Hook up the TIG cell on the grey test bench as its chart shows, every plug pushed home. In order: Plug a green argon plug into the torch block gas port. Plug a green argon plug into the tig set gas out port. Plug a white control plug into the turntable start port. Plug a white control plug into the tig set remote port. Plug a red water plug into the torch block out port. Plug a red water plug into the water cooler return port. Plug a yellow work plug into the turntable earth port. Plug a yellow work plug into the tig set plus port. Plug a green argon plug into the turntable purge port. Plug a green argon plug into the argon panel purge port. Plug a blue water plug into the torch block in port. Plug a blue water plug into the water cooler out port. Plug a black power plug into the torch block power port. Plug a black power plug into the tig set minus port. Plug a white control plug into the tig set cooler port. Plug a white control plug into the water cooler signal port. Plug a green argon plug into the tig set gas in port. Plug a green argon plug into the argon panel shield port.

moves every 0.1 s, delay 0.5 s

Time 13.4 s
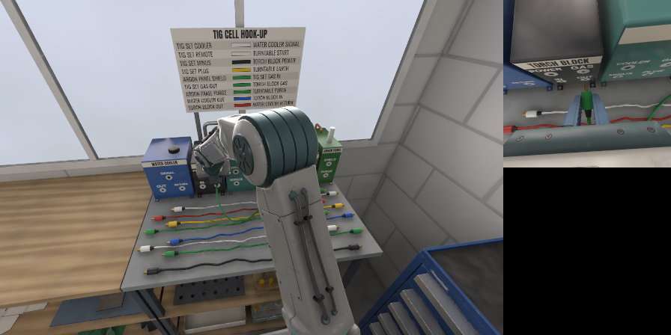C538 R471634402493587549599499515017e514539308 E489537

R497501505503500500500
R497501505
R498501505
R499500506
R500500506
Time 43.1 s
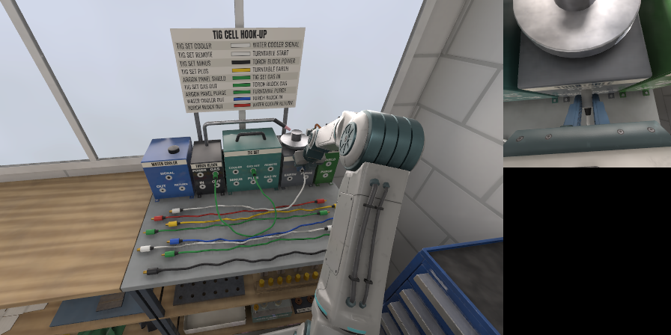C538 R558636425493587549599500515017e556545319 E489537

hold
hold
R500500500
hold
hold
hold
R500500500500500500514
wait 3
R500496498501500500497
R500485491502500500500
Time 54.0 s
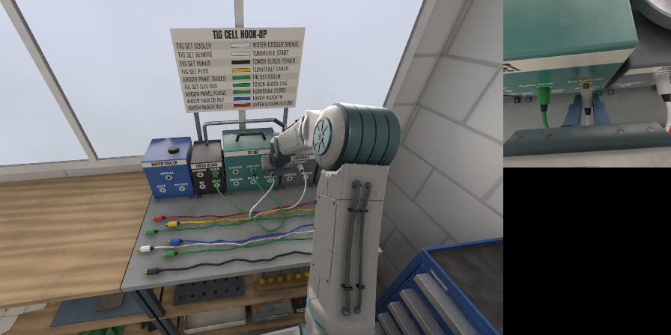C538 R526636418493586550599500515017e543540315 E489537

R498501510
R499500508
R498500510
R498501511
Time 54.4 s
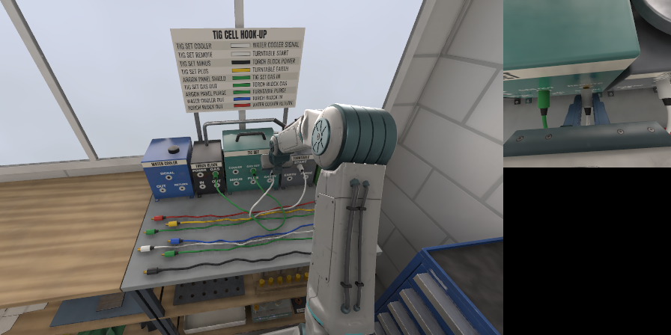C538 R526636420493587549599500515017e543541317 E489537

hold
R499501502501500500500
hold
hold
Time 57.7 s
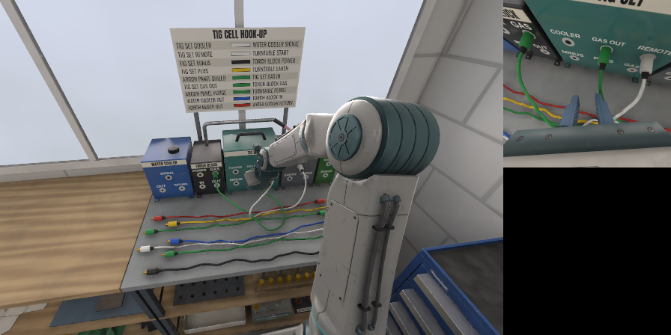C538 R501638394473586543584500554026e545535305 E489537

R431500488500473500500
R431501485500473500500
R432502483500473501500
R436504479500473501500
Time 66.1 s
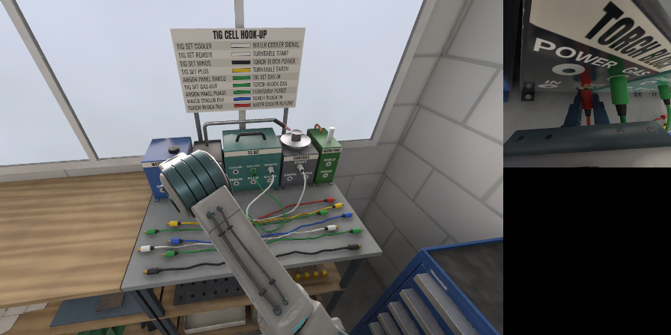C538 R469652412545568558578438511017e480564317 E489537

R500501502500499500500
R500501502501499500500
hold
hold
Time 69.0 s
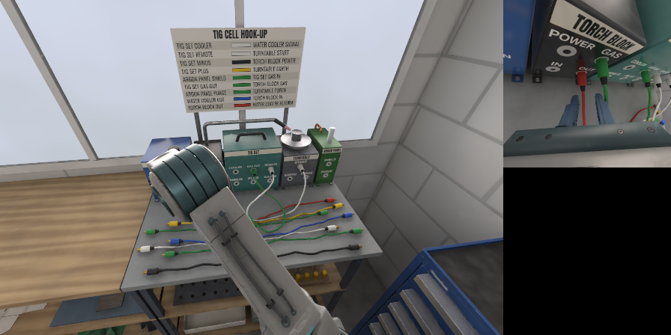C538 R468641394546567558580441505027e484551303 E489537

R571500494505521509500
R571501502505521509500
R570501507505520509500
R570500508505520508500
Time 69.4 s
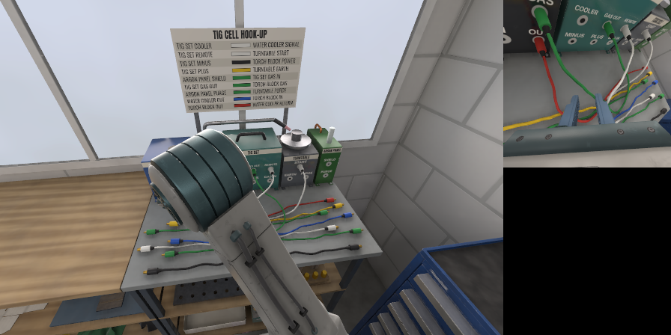C538 R493639373553570548585454474027e495539291 E489537

R570500507505520508500
R569501507505520509500
R569501508505520509500
R568501509506520509500
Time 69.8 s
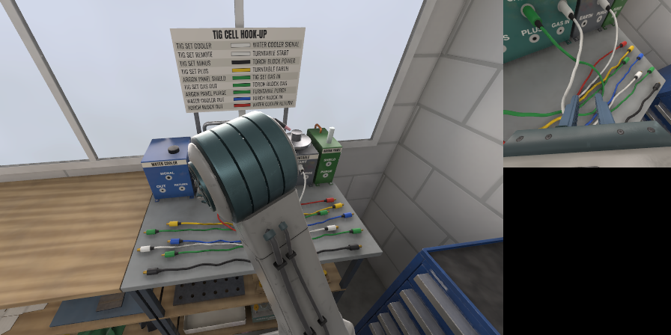C538 R519639374555574539580466450027e506535292 E489537

R567502512506519508500
R567503515505519508500
R562506524505519508500
R556510533506519508500
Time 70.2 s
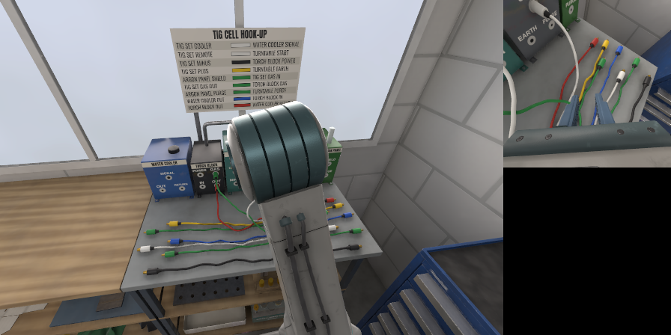C538 R552640378555579526562482424027e515534297 E489537

R542520540505515507500
R526530542503509505500
R511532537501504502500
R502528528
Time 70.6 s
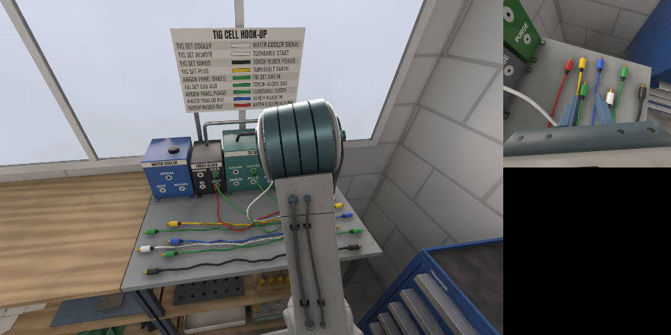C538 R576641385552584518542493409027e523538309 E489537

R498518516501500500500
hold
R498501501
hold
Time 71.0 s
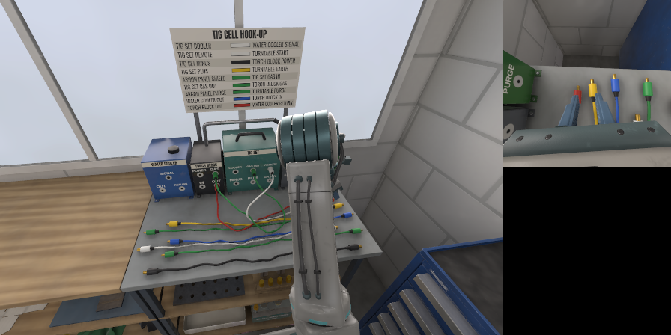C538 R589653403548587513527500404027e530550328 E489537

hold
hold
R500504498
R500509496499499499500
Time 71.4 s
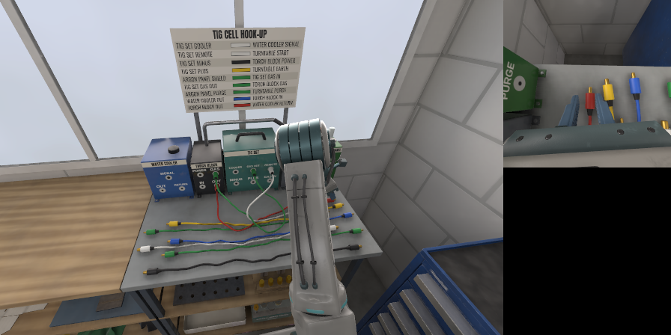C538 R589656405548587514527501404027e530554333 E489537

R500513497
R500514499500500500500
R501511500
R501507500
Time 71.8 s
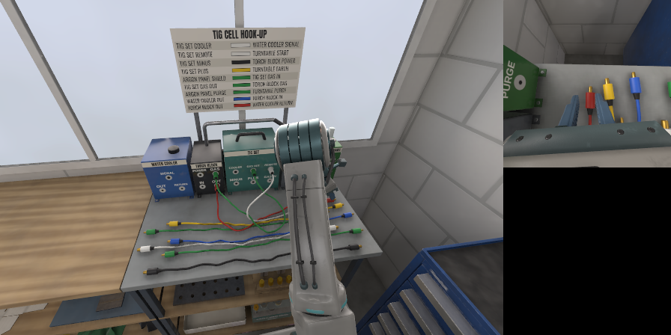C538 R589657405548587514527501404027e530555333 E489537

hold
hold
R500500500500500500473
hold
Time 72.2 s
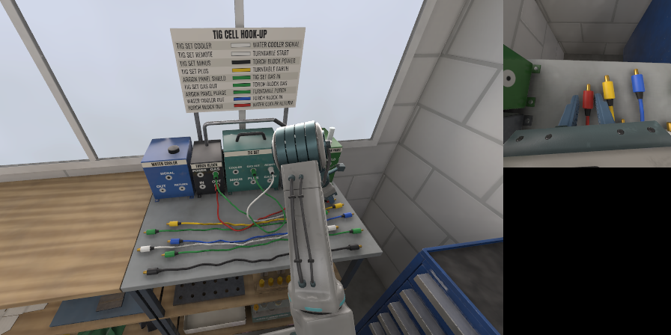C538 R589662405548587514527500404027e529557335 E489537

hold
hold
hold
hold
R497487494
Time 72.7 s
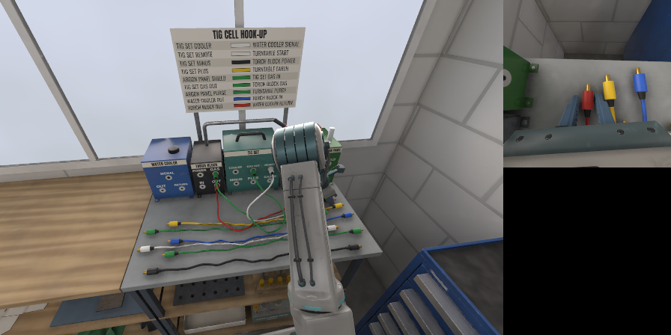C538 R589663405548587514527500404017e529557336 E489537

R493473487
R488459479500499500500
R484454473500497500500
R480452467500493500500
R475453463499489500500e503461439
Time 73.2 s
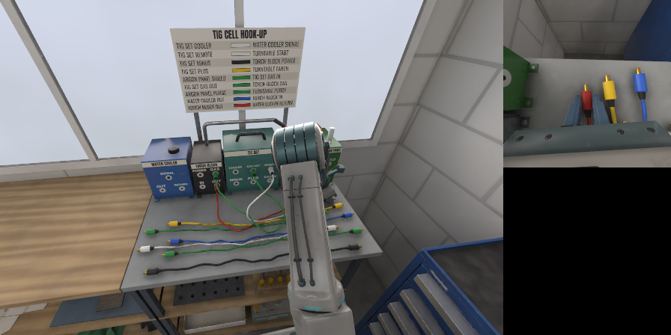C538 R589663404548587514527500404017e529556334 E489537

R469457462499486500500
R461462464499485500500
R451472469499484500500
R442481476499484500500
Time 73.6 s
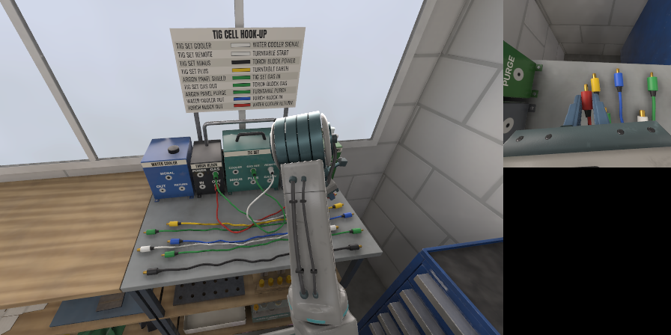C538 R583645395548586516531501405017e527541317 E489537

R436490484500484500500
R433496489500483500500
R432500491499483500500
R432501492499484501500
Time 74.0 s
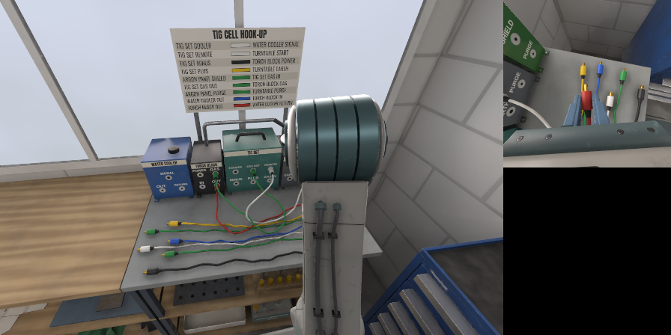C538 R569628379544586525550500413017e530529290 E489537

R431500492500484501500
R431500492500484501500
R432501492499483500500
R432501492499483500500
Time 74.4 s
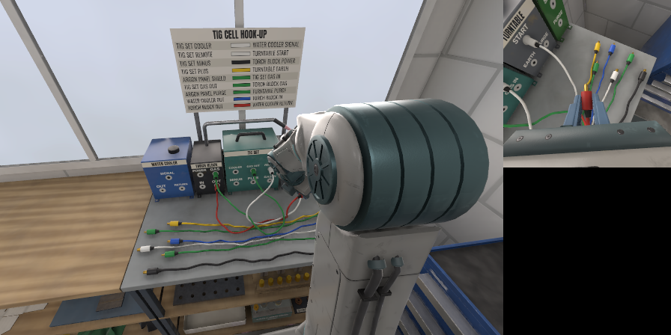C538 R542624372537586535569500428017e532526278 E489537

R431500492500484501500
R431501491500484501500
R432501492500483501500
R432502494500483501500
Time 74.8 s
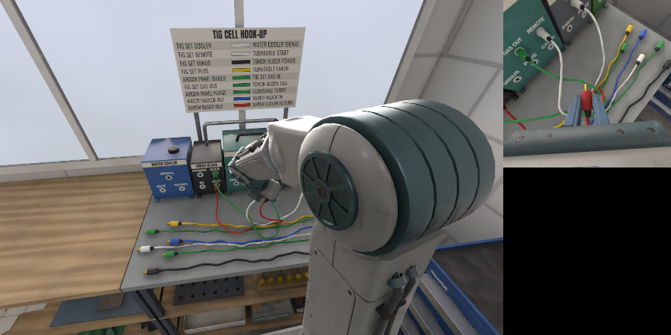C538 R513624368527586543584500446017e528526277 E489537

R433506501500484501500
R434512510500484500500
R441518524500483500500
R448523534500483501500
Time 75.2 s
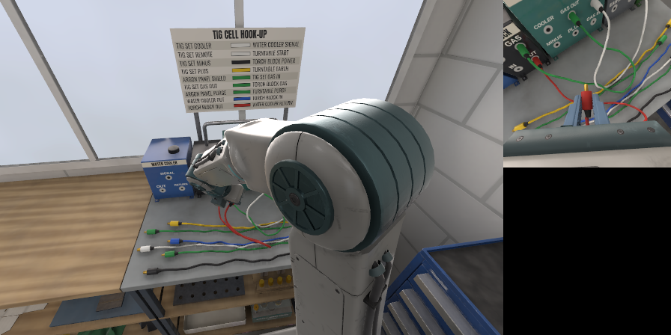C538 R484625364517586547595499468017e521528280 E489537

R457528542500485501500
R464532546500487501500
R473534546501491501500
R482533543501495501500
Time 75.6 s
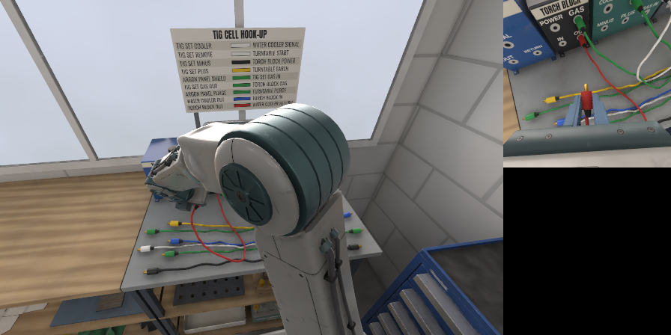C538 R456628366505587550600499492017e507533289 E489537

R489529534
R495522525
R499512514
hold
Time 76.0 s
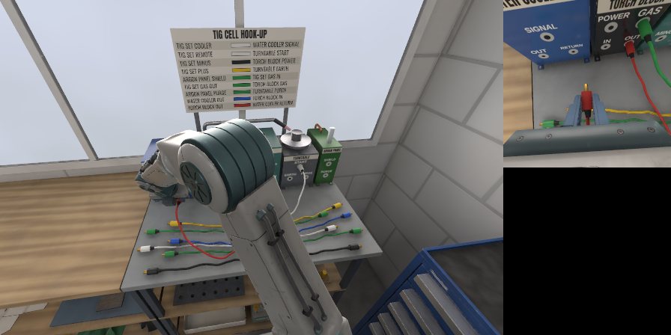C538 R436642385494587549599499513017e494546305 E489537

R501500501
hold
hold
hold
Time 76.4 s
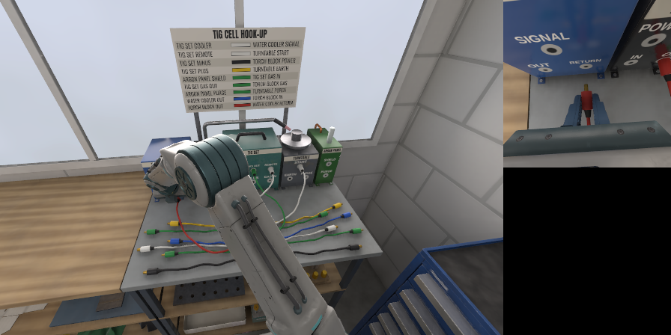C538 R433651396493587549599500515017e489555314 E489537

hold
R500500501
R500500504
R500500506501500500500
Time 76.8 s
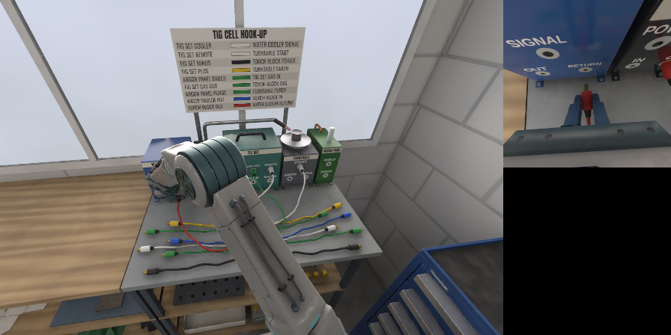C538 R433652396493587550599500515017e489555314 E489537

R500500506
R500499505
R500499506
R499500506
R499501506
R500502505
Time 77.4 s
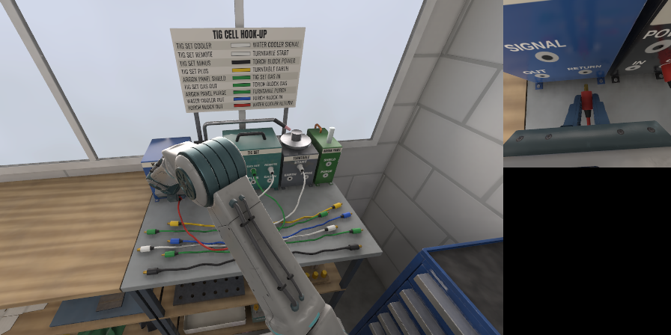C538 R433652398493586550599500515017e489556315 E489537

R500502505
R499502505
R499502506
R500501506
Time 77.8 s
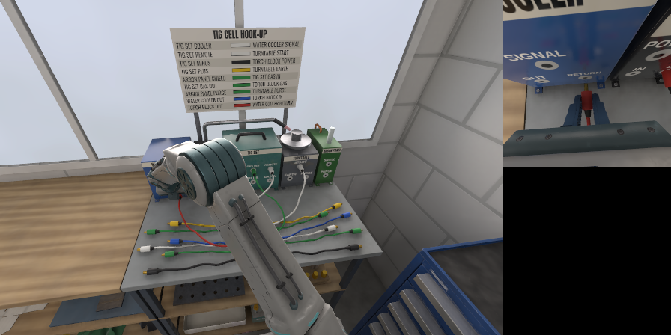C538 R432652401493586550599500515017e489557317 E489537

R500500505
R499500506
R499500507
R499499507
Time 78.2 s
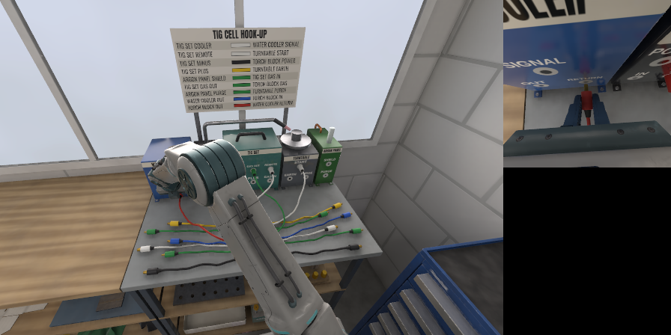C538 R432653403493586550599500515017e488559318 E489537

R499499507
R499499508
R499500509
R499500510502500501500
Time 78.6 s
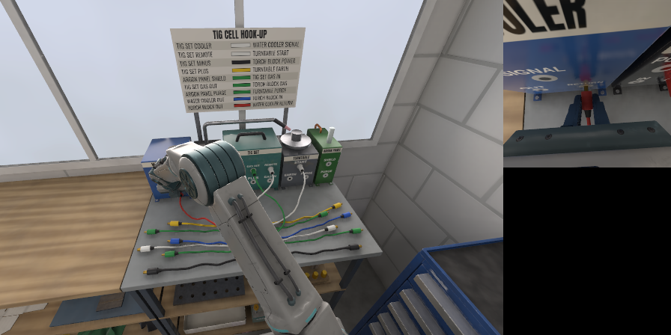C538 R432653405493586550599500515017e488560320 E489537

R499500511
R499500509
R499500511
hold
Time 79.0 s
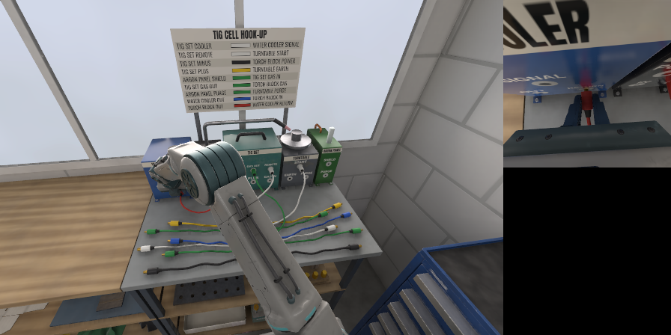C538 R432653406493587549599499515017e488561321 E489537

R500501502500500500500
R500501502501500501500
hold
hold
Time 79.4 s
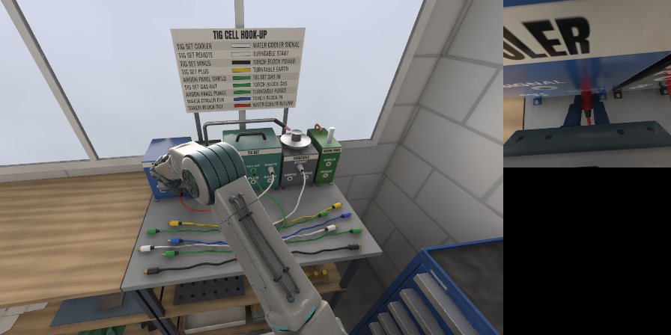C538 R431653407493587549599499515017e488562322 E489537

R500501503501500500500
hold
R500500501500500500500
hold
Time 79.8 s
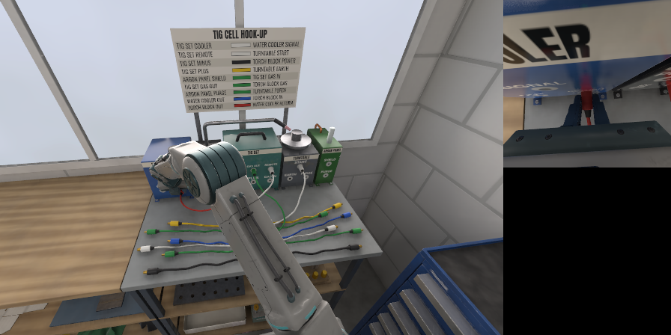C538 R431652407493587549599500515017e489561321 E489537

hold
hold
hold
R500500500
hold
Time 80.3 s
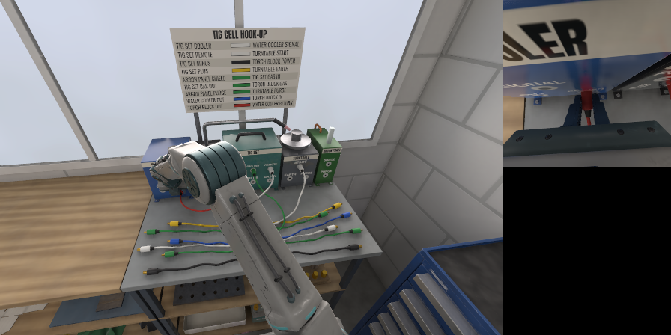C538 R431652407492587549599500515017e489561321 E489537

hold
hold
R500500500500500500512
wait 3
R501496498501500500497
R503485491502500500500
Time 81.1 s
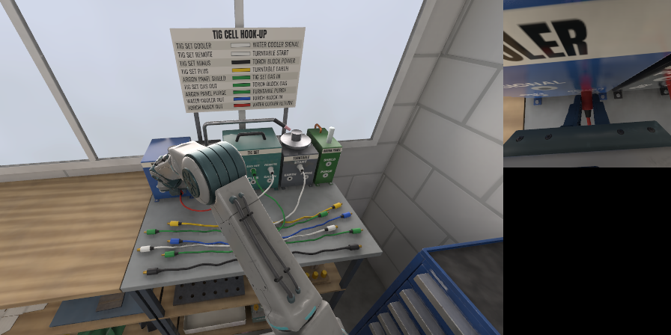C538 R431652407493587549599500515029e489561321 E489537

R507473481
R516467468501503500500
R527471458500506500500
R539482452500510500500
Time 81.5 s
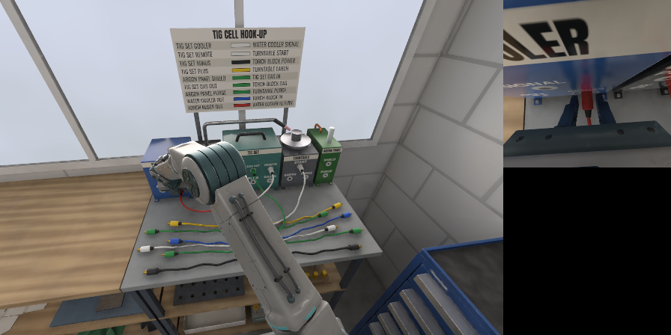C538 R432652406493587549599500515029e489561320 E489537

R550494455499514499500
R560500465499516499500
R568502479499517500500
R573501492499517500500
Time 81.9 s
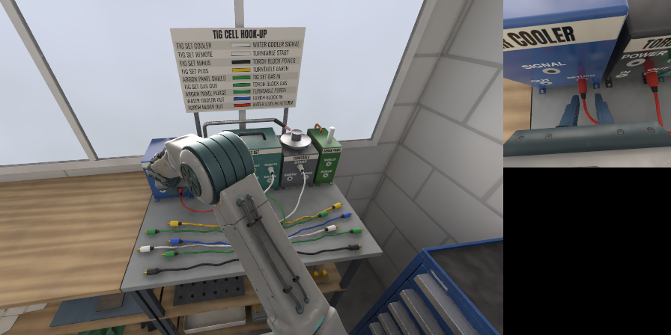C538 R438640394494586551599500511026e494548308 E489537

R573501501499517499500
R572501507500517499500
R572500509500517500500
R572500509499517500500
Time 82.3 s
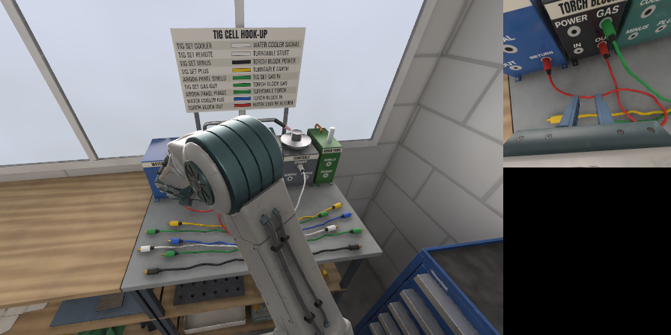C538 R466639379506586551599501487026e503537295 E489537

R572499509499516500500
R571500509500516499500
R571500508500517499500
R571500508500517500500
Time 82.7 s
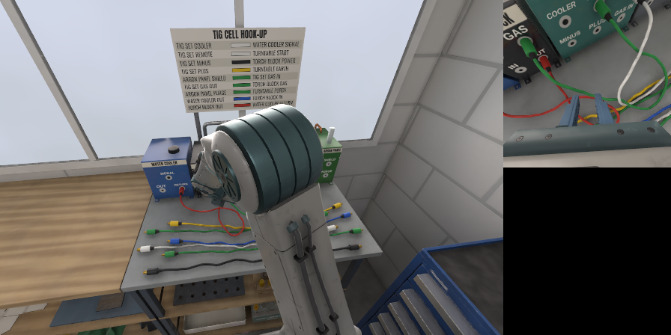C538 R493639382517586548594501466026e512533293 E489537

R571499509500516500500
R571499508500516500500
R570500508500517499500
R571500508500517499500
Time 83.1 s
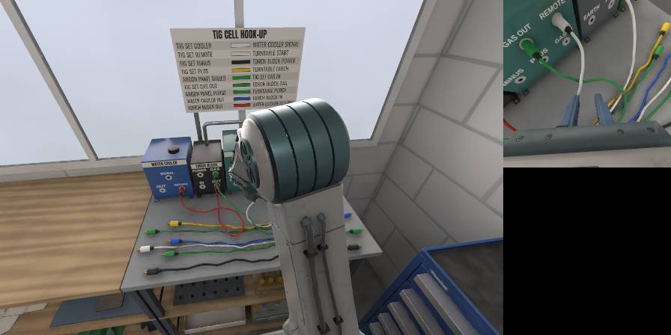C538 R527639386529586541581500442026e518532295 E489537

R571502507500516500500
R571504504500515500500e522510523
R567510503500514500500
R554523506500510500500
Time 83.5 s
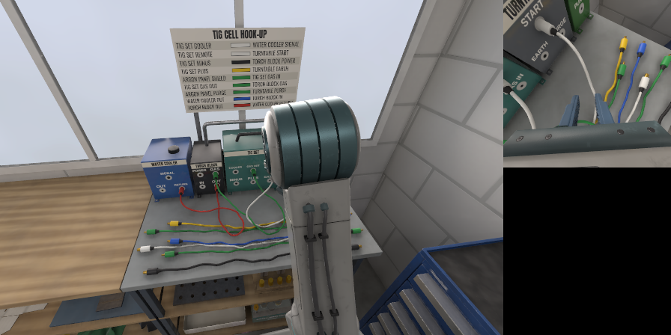C538 R553639389537587534567500426026e524534302 E489537

R538532510500506499500
R519534513
R506527512
R500514507
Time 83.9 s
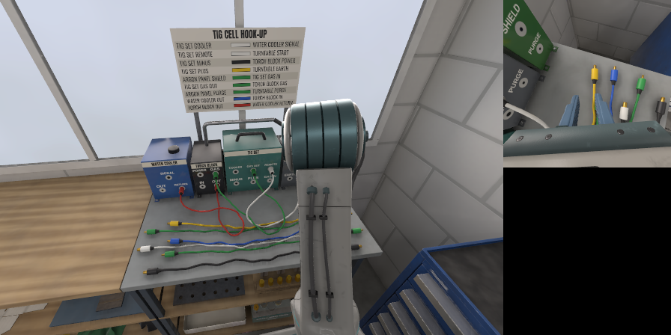C538 R583641392543587524549500413026e532538312 E489537

R499504502
hold
hold
R500506498500500501500
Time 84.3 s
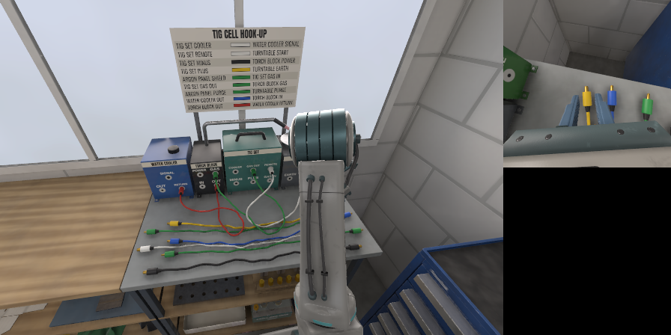C538 R593655397545587521544499410026e535547325 E489537

R501513496500501501500
R501516496
R500514499
R500510500
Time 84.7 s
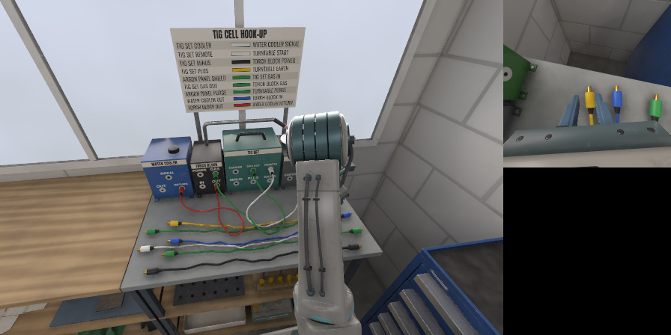C538 R593655397545586522544500410026e535548326 E489537

R500507500
hold
hold
R500500500500500500474
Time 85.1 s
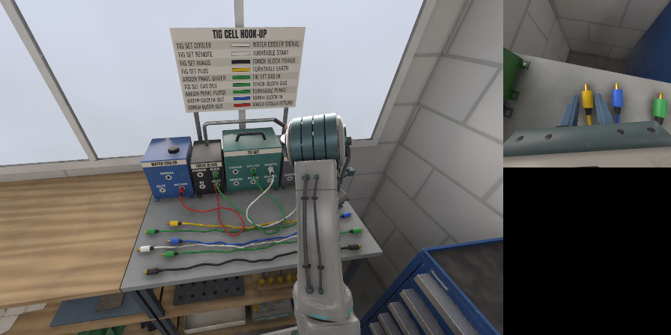C538 R593661396545587521543500410026e534550329 E489537

hold
hold
hold
hold
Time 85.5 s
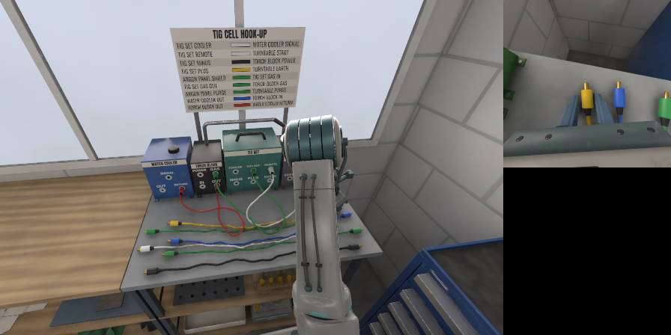C538 R593663396545587522543500410026e534551330 E489537

hold
hold
hold
R501501500
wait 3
R496486498
R491471498500499500500
R485461498500493499500
R481462499498485498500
R477465502498478497500
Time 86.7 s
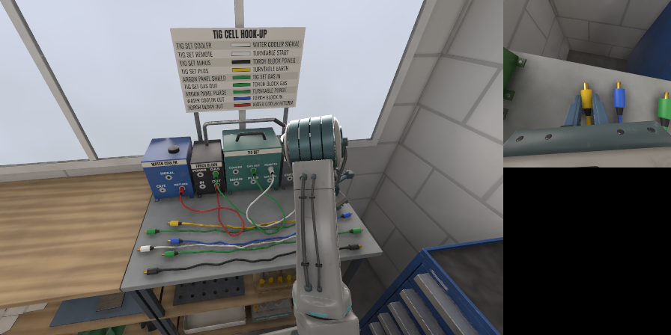C538 R594663396545587522543500410017e534551330 E489537

R476470503498475496500
R473475504498474496500
R470478505497473496500
R467483506498473496500
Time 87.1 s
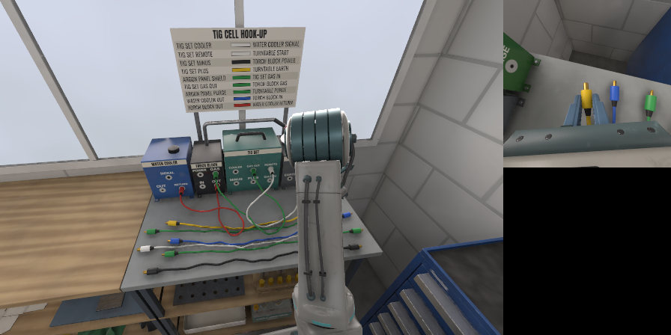C538 R588649395544586526553499415017e533543319 E489537

R465489507498473496500
R464498508498473496500
R464506509498473497500
R467513511498474497500
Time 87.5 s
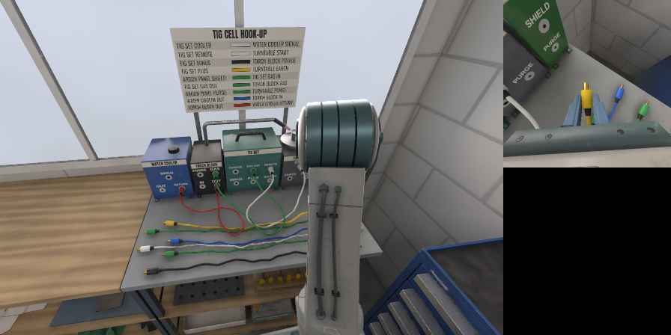C538 R576637397537585538580492441017e535535307 E489537

R470518515498474496500
R476524521498477497500
R482528525498481498500
R490527525499489499500
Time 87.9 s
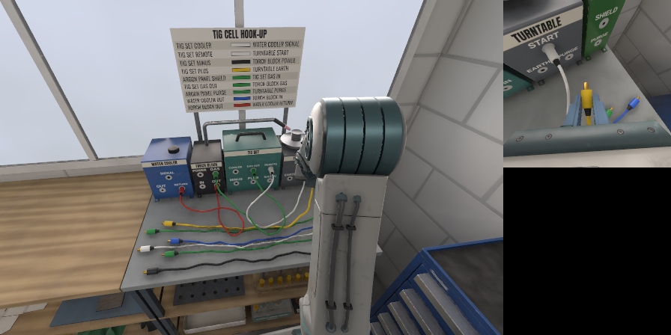C538 R561636400524584548596485477017e537533303 E489537

R496523522
R499514514500499500500
hold
hold
